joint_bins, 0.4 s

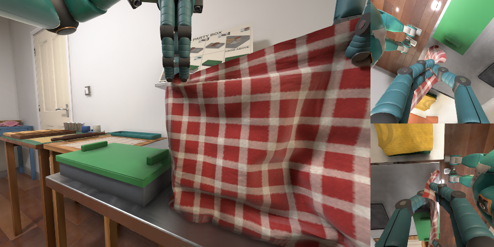R joints 131 60 -62 118 121 -100 -87, 360 -77 229, -5 2 -100, -100 0 5, 0, tips 0 -6 146, 12 2 147, -12 4 148. L joints 131 71 -64 122 -57 100 112, 361 133 229, -5 -2 -100, 90 44 -5, 0, tips 0 8 146, 12 -3 147, -12 -4 147. Torso joints 370. Base. Head 24 4. Camera 177 37 158, 91 40 -7, 40 -92 0

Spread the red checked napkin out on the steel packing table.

108 122 109 107 97 137 100 0 128 128 128 128 128 128 128 128 128 105 120 111 108 94 116 124 0 128 128 128 128 128 128 128 128 128 128 128 128 128 128 128
